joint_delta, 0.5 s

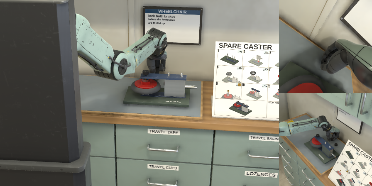R joints 24 42 52 15 -60 -25, 794 -243 946, 0 0 -100, 100 -4 0, 20, tips 20 37 148, 30 76 150, 8 76 150, -13 49 75. Torso joints 748. Base. Camera -1099 -354 1788, 90 8 -43, 9 -100 0

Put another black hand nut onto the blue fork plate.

R533507646551320430484t501511497i499494498m499494498r500502494 B500500500
